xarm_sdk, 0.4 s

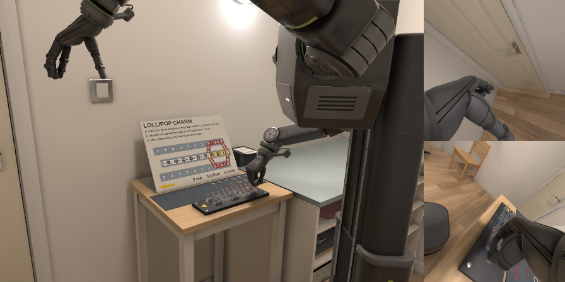R 144 -375 42, 0 0 -100, 77 64 0, 0, tips 14 36 91, 16 44 93, 6 38 53, -8 36 47, -18 35 43. L 569 71 460, 0 0 -100, -100 0 0, 81, tips 13 10 103, 18 -89 104, 3 -89 105, -11 -90 102, -24 -88 86. Base. Camera 238 682 466, 7 -97 -23, -100 -8 1
right.set_servo_cartesian([144.3, -374.5, 42.0, -179.9, -0.2, 129.5])
right.set_gripper_position(0)
right.move_thumb(14.3, 35.6, 91.5)
right.move_index(15.8, 43.8, 92.6)
right.move_middle(5.7, 37.6, 53.2)
right.move_ring(-8.4, 35.9, 46.8)
right.move_little(-18.2, 34.8, 43.0)
left.set_servo_cartesian([568.9, 70.8, 460.4, 179.9, 0.1, -90.0])
left.set_gripper_position(850)
left.move_thumb(12.6, 10.3, 103.3)
left.move_index(17.7, -89.0, 104.3)
left.move_middle(3.3, -89.5, 105.3)
left.move_ring(-10.5, -90.1, 102.1)
left.move_little(-23.6, -87.9, 85.7)
base.move(0.0, 0.0, 0.0)

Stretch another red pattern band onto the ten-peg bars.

right.set_servo_cartesian([134.3, -381.2, 39.6, -179.9, -0.2, 129.5])
right.move_thumb(15.5, 42.4, 87.4)
right.move_index(17.6, 36.2, 88.1)
right.move_middle(5.7, 37.6, 53.1)
right.move_ring(-8.4, 36.0, 46.5)
right.move_little(-17.7, 34.0, 43.6)
left.set_servo_cartesian([568.6, 70.7, 460.5, 180.0, 0.1, -90.0])
